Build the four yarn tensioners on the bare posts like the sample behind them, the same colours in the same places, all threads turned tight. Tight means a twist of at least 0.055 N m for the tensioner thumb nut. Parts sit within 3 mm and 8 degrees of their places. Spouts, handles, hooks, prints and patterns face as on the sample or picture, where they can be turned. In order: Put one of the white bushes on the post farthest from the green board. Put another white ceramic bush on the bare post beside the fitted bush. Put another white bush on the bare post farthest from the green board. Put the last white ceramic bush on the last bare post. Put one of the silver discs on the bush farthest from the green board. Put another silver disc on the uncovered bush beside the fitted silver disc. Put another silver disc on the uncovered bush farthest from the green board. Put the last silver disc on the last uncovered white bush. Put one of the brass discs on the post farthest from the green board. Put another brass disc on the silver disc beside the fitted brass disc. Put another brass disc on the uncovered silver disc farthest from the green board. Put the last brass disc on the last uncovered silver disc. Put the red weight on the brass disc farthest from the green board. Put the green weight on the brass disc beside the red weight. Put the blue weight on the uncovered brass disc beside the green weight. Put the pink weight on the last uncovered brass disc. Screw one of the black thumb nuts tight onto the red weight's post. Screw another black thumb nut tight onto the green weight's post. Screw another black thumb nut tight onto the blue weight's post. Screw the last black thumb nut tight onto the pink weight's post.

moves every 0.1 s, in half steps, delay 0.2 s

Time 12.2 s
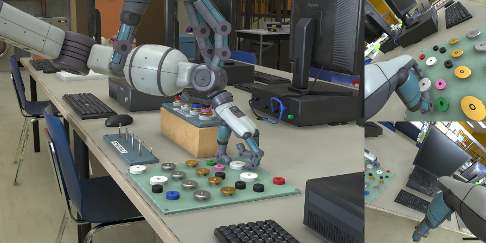C513 R495518437499600501598501520119t521486652i530630654m506630655e393483347 L539602569503600498426504568029t524476633i525408635m508445593e419536641

Li500499500
hold
hold
hold
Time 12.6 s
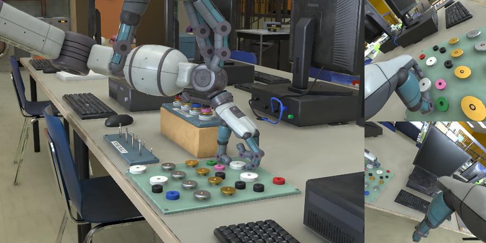C513 R495518437499600501598501520119t521486652i530630654m506630655e393483347 L539602569503600498426503568030t524476633i525408635m508445593e419536641

hold
hold
L500502500
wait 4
Lt500498500i500502500
Lt500495500i500505500
hold
Lt500495500i501505500
Lt500498500i501505500
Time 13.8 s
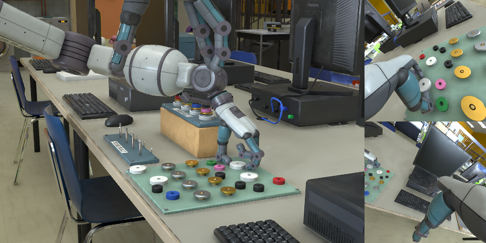C513 R495518437499600501598501520119t521486652i530630654m506630655e393483347 L539602569503600498426503568027t524475633i525409635m508445593e419536641

Lt500500499i500501500m500500499
Lt500498499i500503499m500501496
hold
Lt501496499i501504499m500500496
Lm500500496
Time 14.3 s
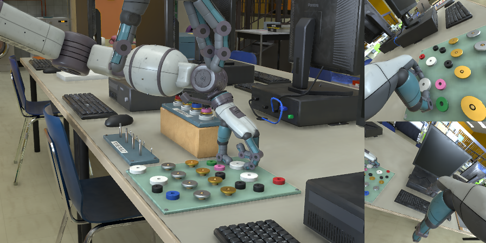C513 R495518437499600501598501520119t521486652i530630654m506630655e393483347 L539602569503600498426504568023t524472633i525413635m508446591e419536641

L500498500m500500496
L500494500m500500496
L500488500m500500496
L500480500
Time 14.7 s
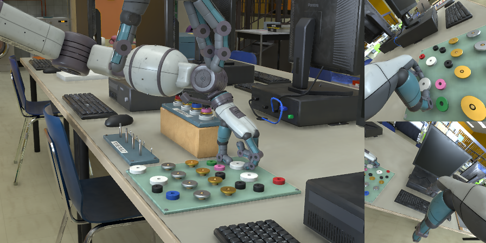C513 R495518437499600501598501520119t521486652i530630654m506630655e393483347 L538602569503600498426503568022t525471633i525413635m508446586e419536641

L500478500m501500496
L502484501
hold
Lm500499499
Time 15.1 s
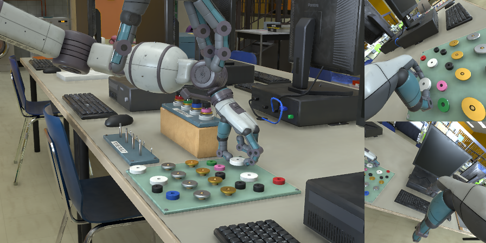C513 R495518437499600501598501520119t521486652i530630654m506630655e393483347 L538599569503600498426504568022t525471633i525412635m509446582e419535642

hold
L500498500
L500486500
L497472501
L488454505500498500500
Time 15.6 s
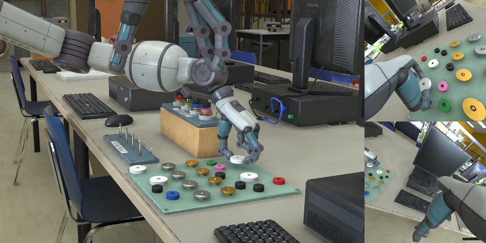C513 R495518437499600501598501520119t521486652i530630654m506630655e393483347 L539598569503600498426503568022t525471633i525412635m509445580e419535642

L472442510500494500500
L442446523500492500500e455474557
L411460534499490502500e431476572
L396478544499490502500e415484577
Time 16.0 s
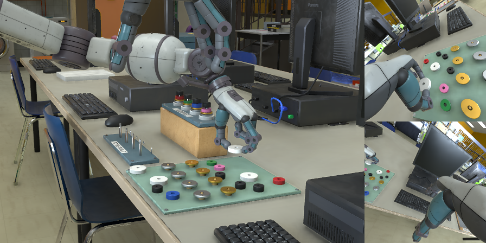C513 R495518437499600501598501520119t521486652i530630654m506630655e393483347 L536590570503600498425504566022t525471633i525412635m509445580e417532646

L395488550499490502500e405486574
L398498558499490502500e404484568
L405494566499490502500
L406498572499490502500
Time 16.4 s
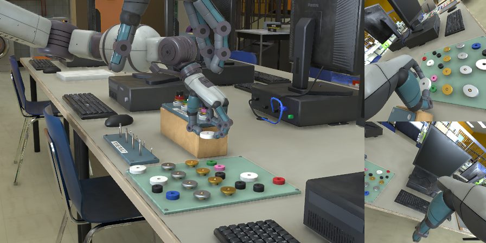C513 R495518437499600501598501520119t521486652i530630654m506630655e393483347 L516584579503600498421503561022t525471633i525412635m509445580e401528661

L410496576499490502500
L413496580499490502500
L417494582499490502500
L420496584499490502500e398446540
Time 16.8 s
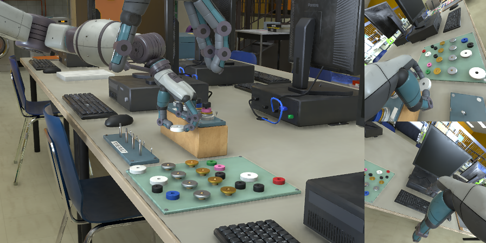C513 R495518437499600501598501520119t521486652i530630654m506630655e393483347 L497583593504600498416504554022t525471633i525412635m509445580e379523673

L419496586499490502500
L421494587499490502500
L421496587501490503500
L424496586502492501500
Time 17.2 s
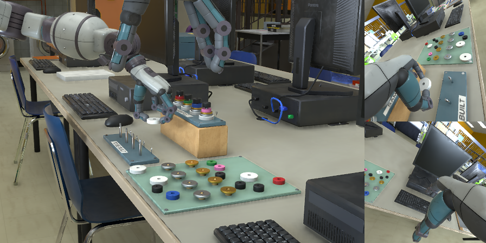C513 R495518437499600501598501520119t521486652i530630654m506630655e393483347 L480582611504600498412504548022t525471633i525412635m509445580e357512682

L425496584500492500500
L433494573499490502500
L447496560499490502500
L464498542500492500500
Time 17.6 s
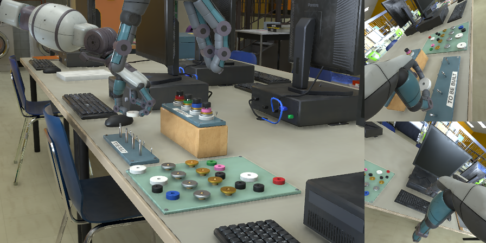C513 R495518437499600501598501520119t521486652i530630654m506630655e393483347 L461581631504600499409504541022t525471633i525412635m509445580e332496686

L476498528500494500500
L485498515499496502500
L493500508501498503500
L498500504502498501500
